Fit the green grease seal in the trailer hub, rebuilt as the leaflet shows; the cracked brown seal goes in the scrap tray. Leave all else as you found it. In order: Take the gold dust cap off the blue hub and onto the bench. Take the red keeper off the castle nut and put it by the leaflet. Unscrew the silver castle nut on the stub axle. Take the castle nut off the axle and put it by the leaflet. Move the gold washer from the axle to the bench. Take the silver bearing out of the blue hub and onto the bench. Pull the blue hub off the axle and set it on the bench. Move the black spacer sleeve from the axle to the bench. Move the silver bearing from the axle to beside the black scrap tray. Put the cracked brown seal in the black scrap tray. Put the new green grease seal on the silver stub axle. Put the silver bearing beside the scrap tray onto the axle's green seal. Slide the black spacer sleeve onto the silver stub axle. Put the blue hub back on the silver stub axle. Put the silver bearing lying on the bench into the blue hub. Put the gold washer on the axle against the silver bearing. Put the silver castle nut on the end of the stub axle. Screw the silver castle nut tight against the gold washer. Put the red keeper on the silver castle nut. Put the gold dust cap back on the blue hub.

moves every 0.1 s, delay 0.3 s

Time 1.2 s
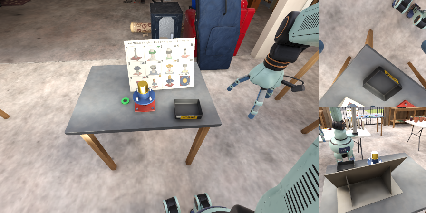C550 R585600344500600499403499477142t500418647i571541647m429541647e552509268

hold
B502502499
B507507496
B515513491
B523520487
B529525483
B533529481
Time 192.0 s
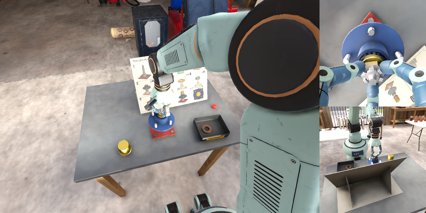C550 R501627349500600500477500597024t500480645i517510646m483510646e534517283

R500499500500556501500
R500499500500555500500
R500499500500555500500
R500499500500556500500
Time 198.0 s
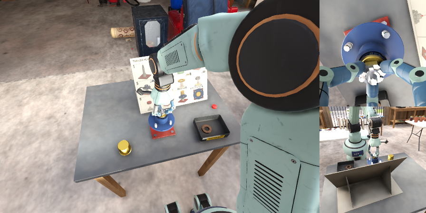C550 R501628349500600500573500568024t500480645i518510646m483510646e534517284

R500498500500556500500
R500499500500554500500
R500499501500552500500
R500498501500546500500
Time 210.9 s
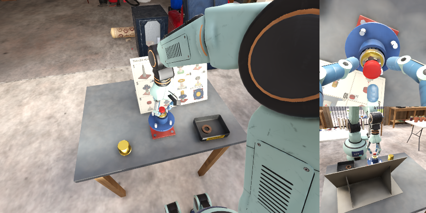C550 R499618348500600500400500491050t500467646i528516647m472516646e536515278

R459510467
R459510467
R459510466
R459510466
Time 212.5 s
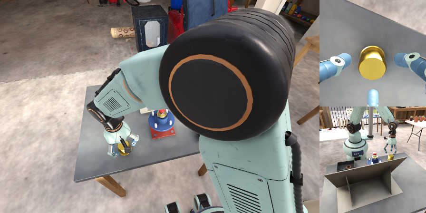C550 R459641315500600500400500491068t500458646i536521647m464521646e515522280

R497528504
R499523501
R500515500t500505500i495497500m504497500
R501508500
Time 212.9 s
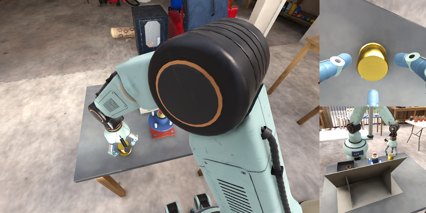C550 R458649318500600500400500491068t500458646i536521647m464521646e510527284

R500503500t500505500
R500501500t500505500i495497500m504498500
Rt500505500i495497500m504498500
Rt500505500i495497500m504498500
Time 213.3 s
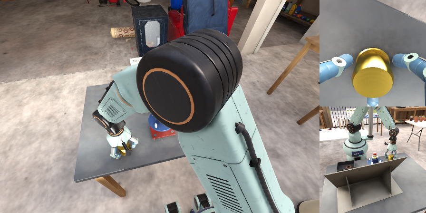C550 R457655318500600500400500491061t500462647i533519647m467519647e508529286

Rt500499500i500500499m504498500
Rt500499500i500500499m504498500
Rt500508498i489493496m509495497
Rt500524492i471483487m526485488
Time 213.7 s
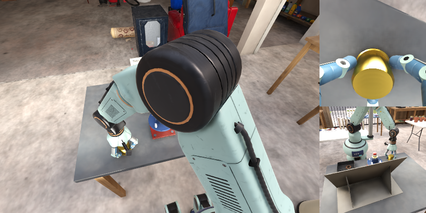C550 R457655318500600500400500491053t500465647i530518647m471517647e508529286

Rt500536483i458476473m539478474
Rt500538480i456475468m542476469
Ri458474469
Rt500536481
hold
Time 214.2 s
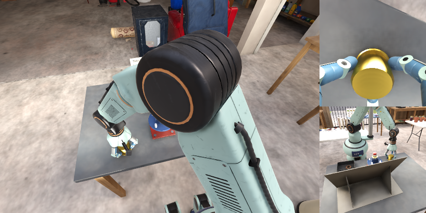C550 R457655318500600500400500491048t500468646i527517646m473516646e508529286

R500499500m541476470
R500494500
R500486500
R500474500
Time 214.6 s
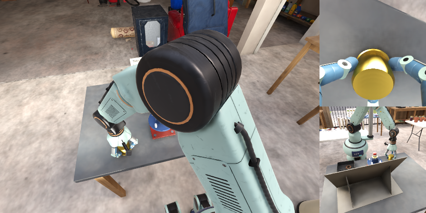C550 R457655318500600500400500491048t500468646i527518646m473516646e508529286

R500463500
R500455500
R502451501
R508452505
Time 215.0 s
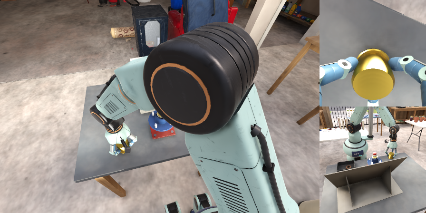C550 R457645318500600500400500491048t500468646i527518646m473516646e513524282

R515457511
R525466518
R533475524
R538484527
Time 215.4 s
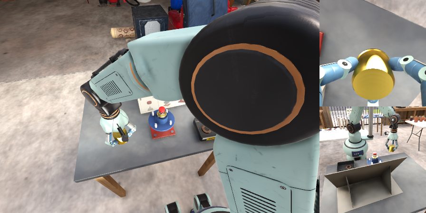C550 R461624321500600500400500491048t500468646i527518646m473516646e522517276

R540489528
R541491529
R541492529
R541492529
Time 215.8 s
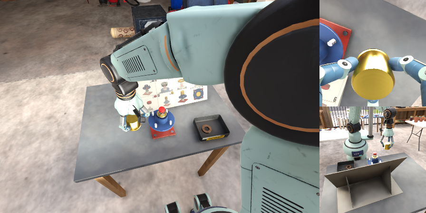C550 R477616332499600500400499491048t500468646i527518646m473516646e531514275

R539491528
R533493523
R525495517
R513498509
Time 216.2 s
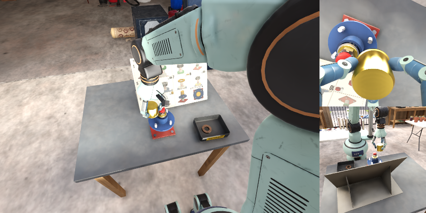C550 R494612344499600500400499491048t500468646i527518646m473516646e536514276

R504499503
hold
hold
R499509500
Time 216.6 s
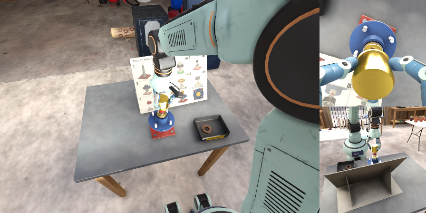C550 R501611349500600500400500491048t500468646i527518646m473516646e537514277

R499519501i458472468m542477470
R500526501
R500528500
R500524500
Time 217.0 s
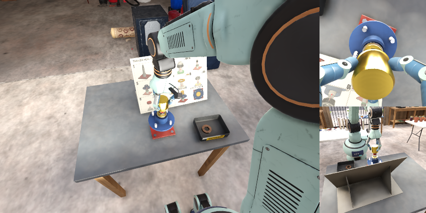C550 R501615350500600500400500491048t500468646i527517646m473516646e536515279

R500519500
R500514500
R500512500
R501511500
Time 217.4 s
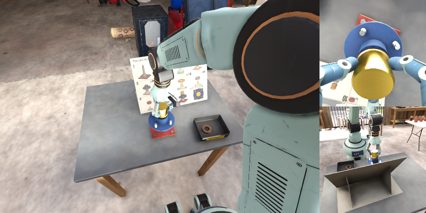C550 R501625350500600500400500491048t500468646i528517646m474517646e534517283

R500514500t500535482i458473469m540476471
R500514500i457474469m540475471
hold
hold
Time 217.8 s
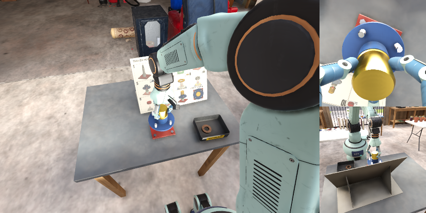C550 R500628350500600500400500491048t500469645i528517645m474517645e534518285

R500507500t500530486i462477477m535478478
R500501500t500524490i469480484m529482485
R500500500t500518494i476484490m522486491
Rt500512497i483489494m514491495
R501499500t500510497i486491495m511493496
R501498500t500508498i489493497m509494497
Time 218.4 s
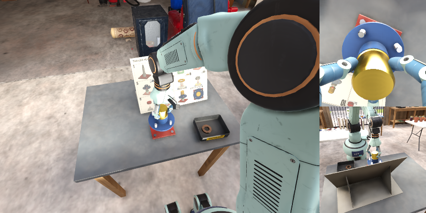C550 R501627349500600500400500491049t500468646i528517646m473517646e534517284

R501496500t500507498i491494497m507495497
R501495500t500506499i492494498m506496498
R500495500t500505499i492495498m506496498
Ri493495498m505497498
hold
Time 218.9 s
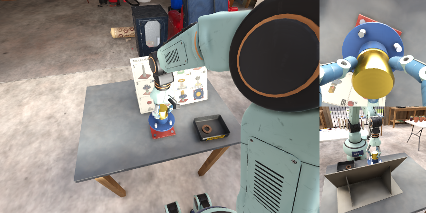C550 R501626349500600500400500491051t500467646i529518647m472517646e534517283

Rt500504499i494495498m504497499
Rt500503499i495497498m503498499
Rt500501500i498499500m501499500
R500497500t500499500i501501500m499501500
Rt500497500i503502500m497502500
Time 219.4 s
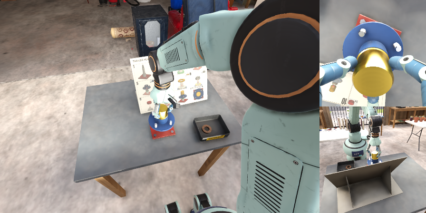C550 R501626349500600500400500491052t500466647i529518647m471517646e534517283

Rt500495500i504503500m496503500
Rt500492500i507503500m493504500
Rt500494500m495502500
Ri503501499
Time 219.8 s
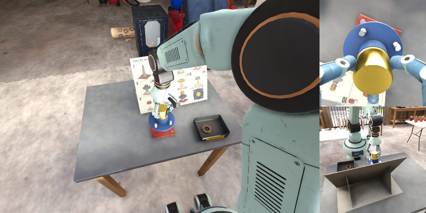C550 R501625350500600500400500491059t500462647i532520647m468519647e534517283

R501499500t500499500
R501489500
R501476499t500495500i505502500m495503500
R503466493t500483500i515508500m484509500
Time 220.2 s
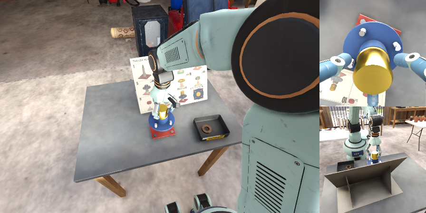C550 R501625349500600500400500491068t500458647i536521647m464521647e535517283

R507462486i515508500
R512467475
R516476468
R515483471
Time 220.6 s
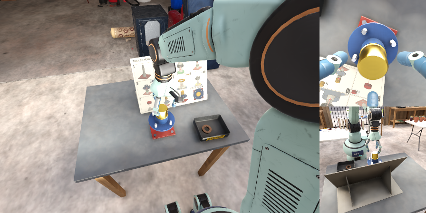C550 R502611347500600500400500491093t500445647i547527647m453527647e538513275

R512489479
R506494489
R502498496
hold
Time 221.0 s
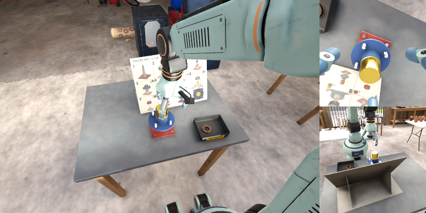C550 R508603335500600501400500491102t500441647i551529647m449529647e545508262

hold
hold
hold
hold
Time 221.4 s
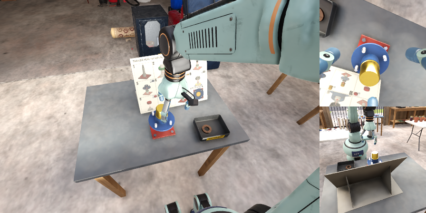C550 R509603334500600500400500491103t500441647i551529647m449530647e545508261

hold
hold
hold
hold
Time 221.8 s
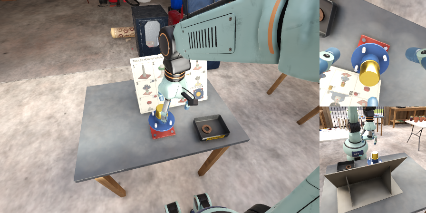C550 R509603334500600500400500491103t500441647i551529647m449530647e545508261

hold
hold
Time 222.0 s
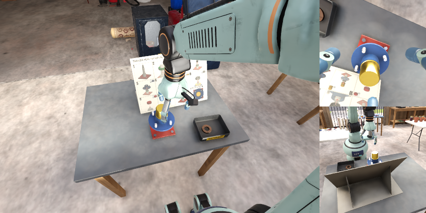C550 R509603334500600500400500491103t500441647i551529647m449530647e545508261

hold
hold
hold
hold
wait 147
done
